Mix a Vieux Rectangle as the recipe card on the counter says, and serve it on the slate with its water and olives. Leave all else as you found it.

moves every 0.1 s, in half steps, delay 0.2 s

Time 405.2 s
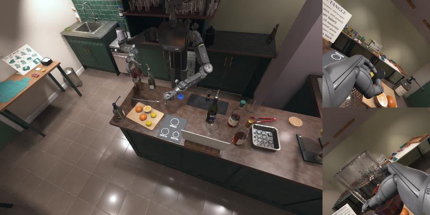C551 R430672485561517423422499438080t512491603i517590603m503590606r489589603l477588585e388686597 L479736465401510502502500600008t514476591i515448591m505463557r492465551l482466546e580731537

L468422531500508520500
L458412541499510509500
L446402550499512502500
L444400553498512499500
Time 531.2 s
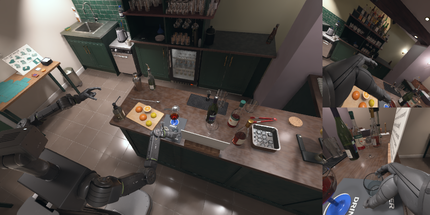C551 R501770398532567567587507452072t512497604i520581605m506581605r491534553l482533548e452739306 L373673423598521495494503400079t513507604i520415605m505415605r492466555l482467550e263687373

R494482481r500500501l500500501
R486466468e498514472
R480450453e485524462
R472434443e464536461
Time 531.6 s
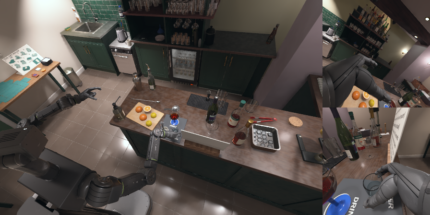C551 R500768397532567567587506452072t512497605i520581605m506581605r491534555l482533549e452740304 L373673423598521495494503400079t513507604i520415605m505415605r492466555l482467550e263687373

R470424436e424548472
R469420430e385554491
R470418426e362548506
R475430430e372532516
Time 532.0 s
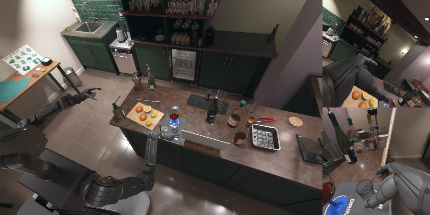C551 R495757388531567567588507452072t512497605i520581605m506581605r491534555l482533550e442747299 L373673423598521495494503400079t513507604i520415605m505415605r492466555l482467550e263687373

R482444443e400516519
R489466460e437506516
Re467502511
R499494492
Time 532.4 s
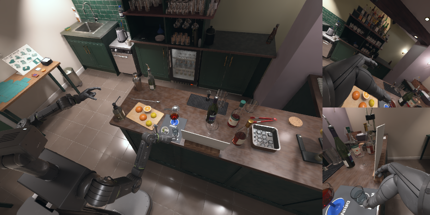C551 R491746378531567567588507452072t512497605i520581605m506581605r491534555l482533550e424751301 L373673423598521495494503400079t513507604i520415605m505415605r492466555l482467550e263687373

hold
hold
hold
hold
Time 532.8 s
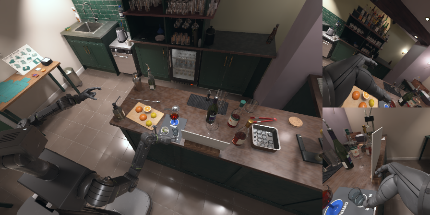C551 R491745377532567567587507452072t512497605i520581605m506581605r491534555l482533550e423751301 L373673423598521495494503400079t513507604i520415605m505415605r492466555l482467550e263687373

hold
hold
hold
hold
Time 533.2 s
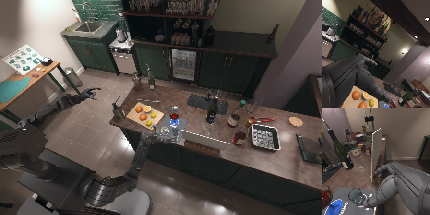C551 R491744377532567567587506452072t512497605i520581605m506581605r491534555l482533550e423751301 L373673423598521495494503400079t513507604i520415605m505415605r492466555l482467550e263687373

hold
hold
hold
hold
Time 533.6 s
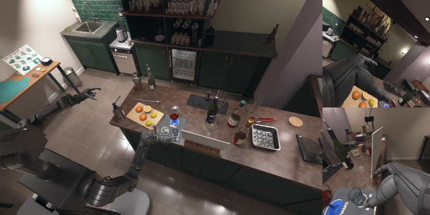C551 R491744377532567567587506452072t512497605i520581605m506581605r491534555l482533550e423751302 L373673423598521495494503400079t513507604i520415605m505415605r492466555l482467550e263687373

hold
hold
hold
hold
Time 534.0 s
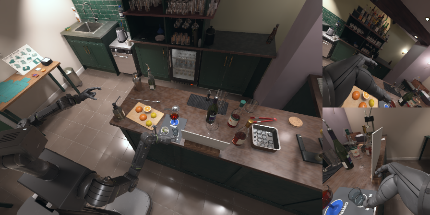C551 R491744377532567567587506452072t512497605i520581605m506581605r491534555l482533550e423751302 L373673423598521495494503400079t513507604i520415605m505415605r492466555l482467550e263687373

hold
hold
hold
hold
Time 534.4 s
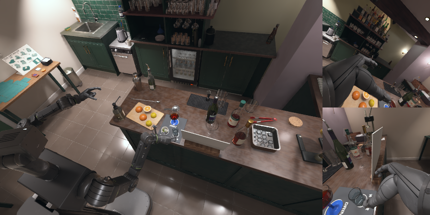C551 R491744377532567567587506452072t512497605i520581605m506581605r491534555l482533550e423751302 L373673423598521495494503400079t513507604i520415605m505415605r492466555l482467550e263687373

done
